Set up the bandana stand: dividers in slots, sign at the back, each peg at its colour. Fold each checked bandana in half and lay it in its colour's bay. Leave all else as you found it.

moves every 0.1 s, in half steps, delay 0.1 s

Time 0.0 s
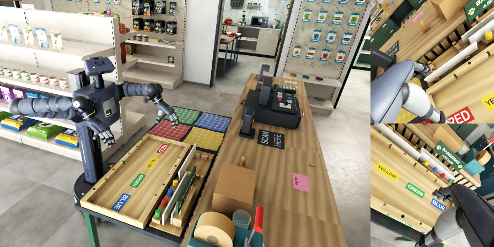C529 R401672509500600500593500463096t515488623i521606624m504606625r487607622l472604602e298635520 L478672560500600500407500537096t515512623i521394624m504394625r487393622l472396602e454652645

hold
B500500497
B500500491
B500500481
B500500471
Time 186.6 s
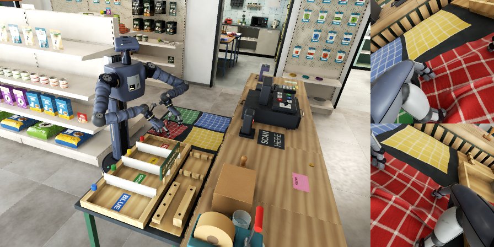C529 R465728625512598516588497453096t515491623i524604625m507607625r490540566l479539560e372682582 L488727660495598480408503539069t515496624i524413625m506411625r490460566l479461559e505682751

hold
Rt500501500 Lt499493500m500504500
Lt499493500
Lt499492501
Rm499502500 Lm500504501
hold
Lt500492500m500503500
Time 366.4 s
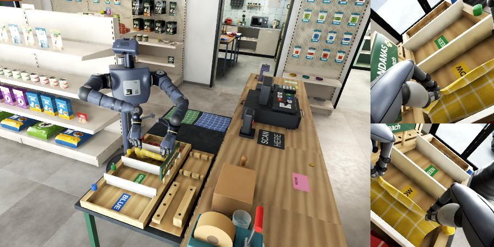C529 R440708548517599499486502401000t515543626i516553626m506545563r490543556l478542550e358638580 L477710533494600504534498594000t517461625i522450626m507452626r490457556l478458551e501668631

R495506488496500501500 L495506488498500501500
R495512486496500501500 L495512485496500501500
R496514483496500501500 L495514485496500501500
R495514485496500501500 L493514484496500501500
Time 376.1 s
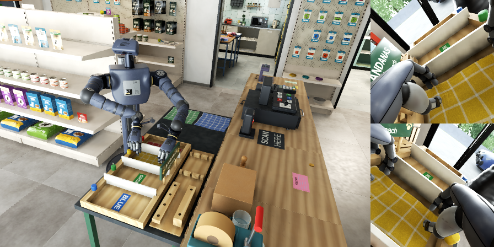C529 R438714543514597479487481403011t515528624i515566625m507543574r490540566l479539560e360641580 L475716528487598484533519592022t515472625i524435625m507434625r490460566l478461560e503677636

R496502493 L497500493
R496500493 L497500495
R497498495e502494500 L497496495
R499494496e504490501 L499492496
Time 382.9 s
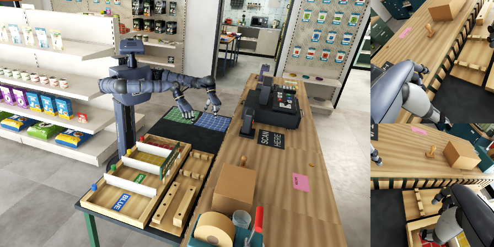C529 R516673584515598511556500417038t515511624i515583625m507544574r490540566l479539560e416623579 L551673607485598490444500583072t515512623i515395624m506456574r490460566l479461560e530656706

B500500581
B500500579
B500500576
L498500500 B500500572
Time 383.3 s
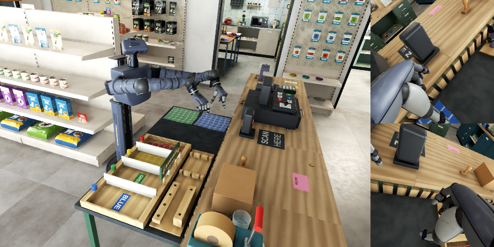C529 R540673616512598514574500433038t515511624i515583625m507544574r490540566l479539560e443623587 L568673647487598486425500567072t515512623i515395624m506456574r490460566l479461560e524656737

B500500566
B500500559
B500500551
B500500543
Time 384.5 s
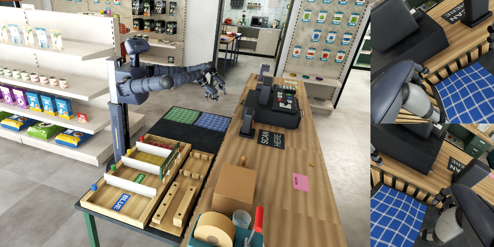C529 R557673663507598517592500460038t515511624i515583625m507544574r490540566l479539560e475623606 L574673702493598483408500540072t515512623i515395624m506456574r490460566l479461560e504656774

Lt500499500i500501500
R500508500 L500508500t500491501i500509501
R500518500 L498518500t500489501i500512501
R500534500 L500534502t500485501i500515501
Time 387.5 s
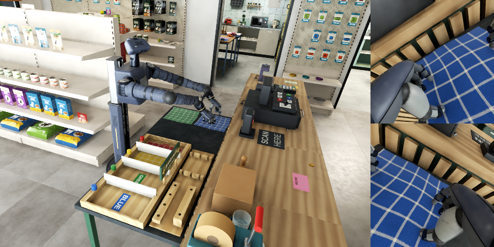C529 R557725664507598517592500462038t515511624i515583625m507544574r490540566l479539560e480650609 L574725703494598482408501539038t515489624i515417625m506456574r490460566l479461560e497679778

R500510500 L500510500
R500508500 L498510500
R500508500 L498506500
L500508500
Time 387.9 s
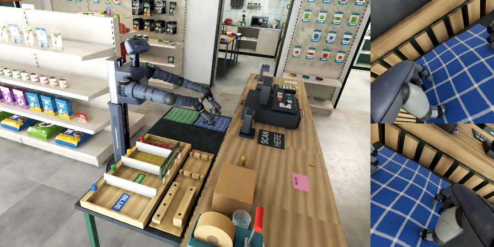C529 R557727664508598517592499461038t515510624i515583625m507544574r490540566l479539560e480652609 L574727703495598482408502539038t515489624i515417625m506456574r490460566l479461560e496680778

hold
R500506500 L500508500t500501500
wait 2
Rt500507500i500494500 Lt500495500i500506500
R500506500
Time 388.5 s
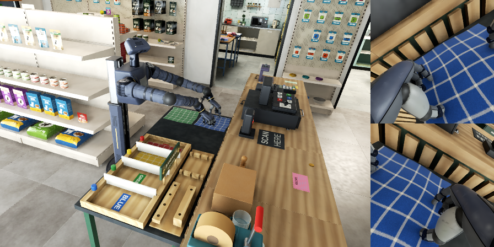C529 R557727664508598518592500461037t515511624i515583625m507544574r490540566l479539560e480652609 L574727703494598483408502539038t515489624i515417625m506456574r490460566l479461560e497680777

Rt500506500
Ri500495500 Lt500495500i500505500
hold
Rt501500500i500496500 Lt501500500i500504500
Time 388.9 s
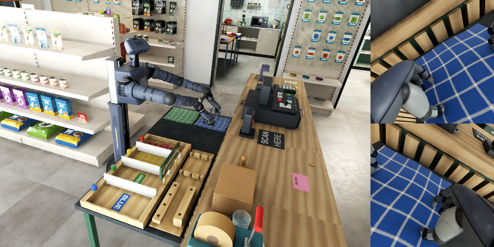C529 R557727665507598518592500462032t515513624i515576625m507544574r490540566l479539560e480652609 L573727703494598483408502539033t515488624i515423625m506456574r490460566l479461560e496680777

Ri500496500 Li500504500
Li500504500
Rt500501500i500497500 Li500504500
Ri500496500 Li500504500
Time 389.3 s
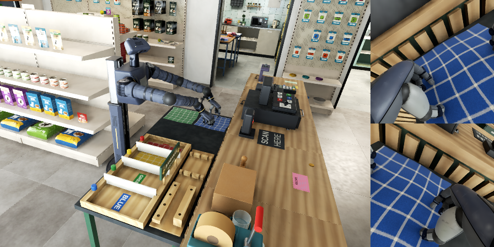C529 R557727664507598518592500462031t515512624i515572625m507544574r490540566l479539560e480652609 L574727703494598483408502539031t515489624i515428625m506457574r490460566l479461560e497680777

Lt500499500i500504500
Ri500496500 Li500504500
Ri500496500 Li500504500
Ri500495500 Li500504500
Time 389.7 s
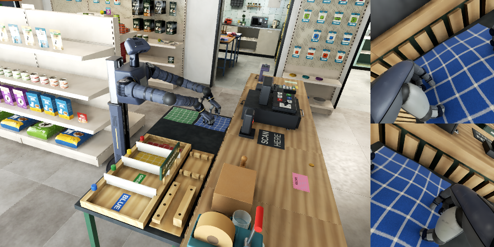C529 R557727664508598518592500461031t515511624i515570625m507544574r490540566l479539560e480652609 L574727703494598483408502539029t515489624i515433625m506457574r490460566l479461560e497680777

Ri500495500 Li500504500
Ri500494500 Li500504500
Ri500493500 Li500505500
Rt500503500i500496499 Li500505500
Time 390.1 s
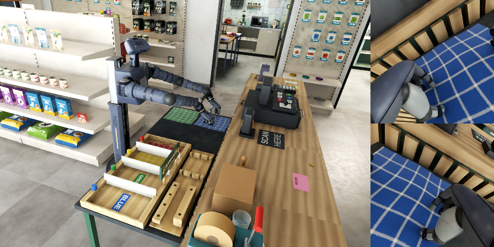C529 R558727664508598517592499461029t515512624i515568626m507544574r490540566l479539560e480652609 L574727703494598483408502539027t515489624i516437625m506457574r490460566l479461560e497680777

Rt501512499i502488497m500500499r500500499l500500499 Li500505500
Rt500505500i501495499m499500500r500500501l500499500 Li501505500
Rt500506500i500499500l500499500 Li501505500
Rt500505500m500500501r500500501l500500501 Li501505500
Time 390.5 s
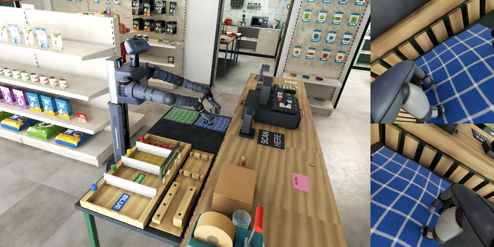C529 R557727665508598518592499462020t515517624i516560625m506544573r490540566l479539559e480652609 L573727703494598483408502539024t515489624i516443626m506457574r490460566l479461560e497680777

Rt500506500 Li500505499
Rt500506500 Li500505499
Rt500507500 Li500504499
Rt500508500
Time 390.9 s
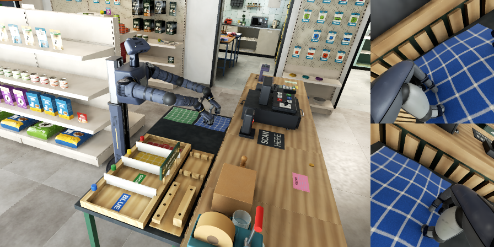C529 R557727665508598518592500462020t515518625i515563625m506544574r490540567l479539560e480652609 L573727703495598483408502539020t515488624i517449625m506457574r490460566l479461560e496680777

Lt500492500i500503499
Rt500509500 Lt501482499i502511496m500500498r500500498l500500498
Rt500510499 Lt502474496i504518491m500500497r500500497l501500497
Rt500510499 Lt502472494i504519490m500500497
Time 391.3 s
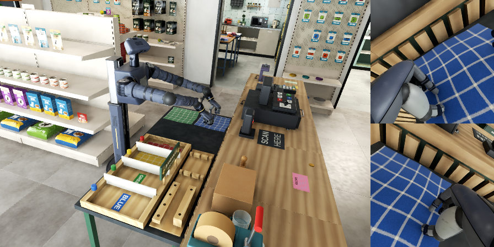C529 R557727665507598518592500462019t515520625i515563625m507544574r490540567l479539560e480652609 L573727703494598483408502539015t515486624i518455624m506456574r490460566l478461559e496680777

Rt500511499 Lt501480495i502511494m500500497r500500497l501499497
Lm500500497r500500497
Rt500510499 Lt500500502i498489505m500500504r500500503l500500503
Rt500509499 Lt500495501
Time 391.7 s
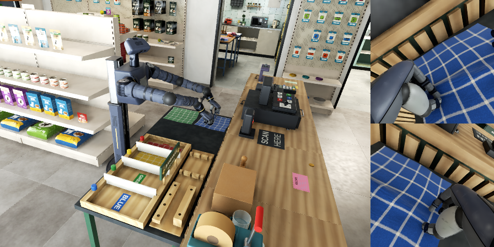C529 R557727665507598518592500462014t515524625i515563625m507544574r490540567l479539560e480652609 L573727703495598482408502539000t515472623i519464620m506456570r490460562l479460555e496680778

Rt500509499 Lt500493501
Rt500509499 Lt500491500
Rt500509499 Lt500490498i500504498
Rt500509499 Lt501482495i502512495m500500497r500499498l500500498
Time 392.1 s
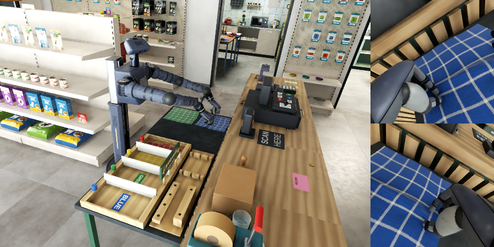C529 R557727665508598518592500462011t515528625i515563625m507544574r490540567l479539560e480652609 L573727703495598482408502539001t515471625i518454624m506456574r490460566l479461559e496680778

Rt500509499 Lt502476491i504518490r500500497
Rt500510499 Li504517491m500500497r500500497l501500497
Rt500510499 Lt502478492i503516491m500500497r500500497
Rt500510499 Lm500500497r500500497l501499498
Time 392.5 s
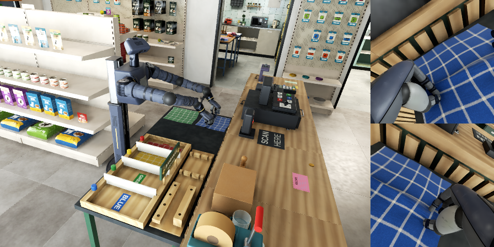C529 R557727665508598518592500462007t515532626i515563625m507544574r490540567l479539560e480652609 L573727703495598482408502539000t515467624i518458622m506456572r490460563l479461557e496680778

Rt500511498 Lm500500497r500500497l500500498
Rt500513498 Lm500500497r500500497l500500498
Rt500512498 Lm500500497r500499497l500500498
Lm500500497r500499497l500499498
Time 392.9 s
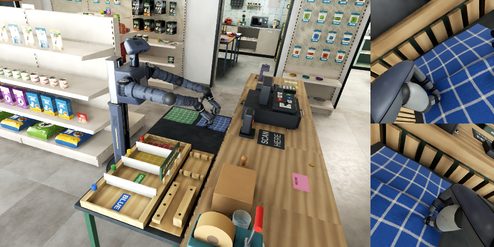C529 R557727665508598518592500462002t515537626i515563625m507544574r490540567l479539560e480652609 L573727703495598482408502539000t515467624i518458622m506456568r490460560l479460554e496680778

Ri500499500 Lm500500497l500499498
Rt500511496i501491498m500500498r500500498l500500498 Lr500499498
Rt502518492i503483494m500500497r500500497l501500497 Lm500499498l500499499
Rt502522490i504479492m500500497r500500497 Lr500499499l500499499
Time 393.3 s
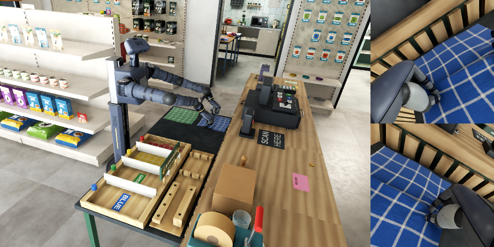C529 R557727665508598518592500462000t516544625i515562625m507544574r490540566l479539560e480652609 L573727703495598482408502539000t515467624i518458622m506456564r490459557l478459552e496680778

Rt501519491m500500497r500500497l501501497 Lr499498499
Ri503482493m500500497r500500497
Rm500500497r500500497l500500498
Rm500500497r500500497l500500498
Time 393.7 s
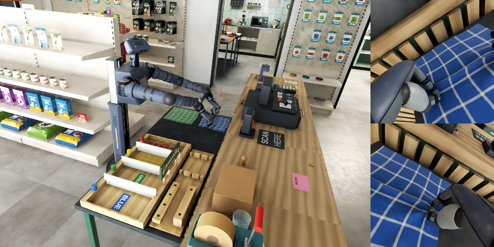C529 R557727664508598517592499461000t517547624i517559625m507544570r490540562l479540556e480652609 L573727703494598482408502539000t515467624i518458622m506455563r490457556l478458551e496680778

Rm500500497l500500498
Rm500500497r500501497l500501498 L502506500
R502504500m500500497l500501498 L502504500t503477492
R502502500m500500497r500501498l500501498 L504502501
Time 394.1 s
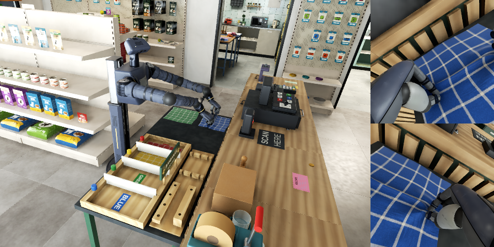C529 R557728664508598517592499461000t517547624i517559625m507544566r490541558l479540553e480652609 L573727703494598482408502539000t515467624i518458622m506455563r490457556l478458551e496680778

R500498500m500501498 L504496501
R500494500m500501498r499501499l500501499e500488500 L502492500t502481493i502512494r500500501l500500501
R500490500t499512495i500488496r499501499l500501499 L500486500t502495497i499495500m500501505r501502503
R500488500t499506498i499493498 L498482500t501510500i497477503m500500506r500503508l501501504
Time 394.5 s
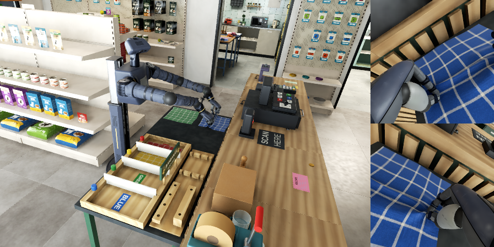C529 R557727664508598518592500461000t516548623i518559625m507545563r490541557l478541551e480651609 L574726703494598483408502539000t514465624i518457623m506455563r490457556l478458551e497680778

R500488500r500501499 L498480500t501516500i497471502m500502508r500502505l501502505
R502486499 L500480500i498475502
R504486499r500501499 L502482499m500500505r500500502
R504486499 L502486499m500500502l500500502
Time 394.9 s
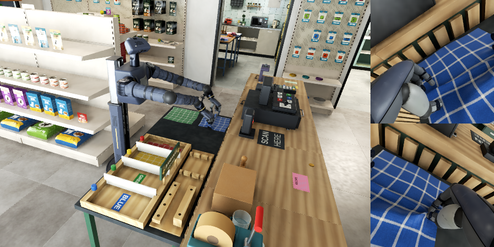C529 R558724664508598517592500461000t514547623i516560625m507545562r490542556l478542551e480650609 L574722703495598483408502539021t515479624i515428625m506457572r490459562l478460556e497678778

R502486499 L504490499m500499502r500500502
R502486499 L505492497500500502500r500500502l500500502
R502486499 L507494496r500500502
R502488499 L507496496
